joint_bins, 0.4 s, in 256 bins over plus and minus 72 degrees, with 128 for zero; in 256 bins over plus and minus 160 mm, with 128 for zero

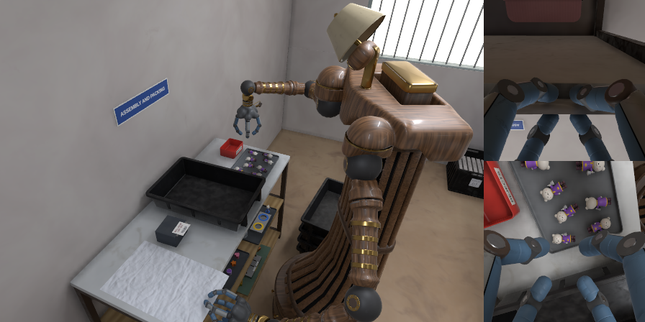R joints 97 75 -87 124 79 -101 -65, 456 -543 1067, 0 0 -100, 0 100 0, 55, tips 0 -38 179, 37 0 179, 0 37 179, -37 0 179. L joints 86 56 -140 79 52 47 -45, 636 383 797, 90 -44 0, 31 63 -71, 27, tips 0 22 179, 24 0 179, 0 -24 179, -24 0 179. Torso joints 416. Base. Camera 521 1163 2067, -2 -82 -58, -100 2 0

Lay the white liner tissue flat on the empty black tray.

128 128 128 128 128 128 128 72 128 128 128 128 128 128 128 128 128 128 128 128 128 128 128 128 128 128 128 11 128 124 128 124 128 128 128 132 128 132 128 128 128 128 128 128
